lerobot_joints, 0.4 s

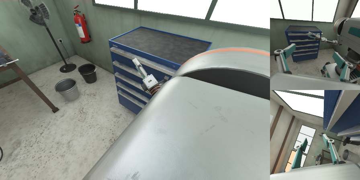R joints -30 10 21 136 -82 -17 -8, 449 -508 139, 89 -35 29, 8 -51 -86, 66. L joints 68 36 -38 91 -78 97 -90, 532 91 304, -28 -93 -24, -94 32 -11, 144. Torso joints 228. Camera 127 -64 495, 42 -55 -72, -79 -61 0
{"right_j1.pos": -30.0, "right_j2.pos": 10.4, "right_j3.pos": 21.2, "right_j4.pos": 136.1, "right_j5.pos": -82.4, "right_j6.pos": -16.8, "right_j7.pos": -8.4, "right_grip.pos": 46, "left_j1.pos": 68.3, "left_j2.pos": 36.0, "left_j3.pos": -37.8, "left_j4.pos": 91.0, "left_j5.pos": -78.3, "left_j6.pos": 97.5, "left_j7.pos": -90.3, "left_grip.pos": 100, "t1.pos": 228.2}

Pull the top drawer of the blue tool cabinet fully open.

{"right_j1.pos": -26.9, "right_j2.pos": 0.5, "right_j3.pos": 15.3, "right_j4.pos": 134.6, "right_j5.pos": -80.0, "right_j6.pos": -28.7, "right_j7.pos": -8.1, "right_grip.pos": 46, "left_j1.pos": 68.3, "left_j2.pos": 36.0, "left_j3.pos": -37.9, "left_j4.pos": 91.0, "left_j5.pos": -78.3, "left_j6.pos": 97.5, "left_j7.pos": -90.3, "left_grip.pos": 100, "t1.pos": 228.5}
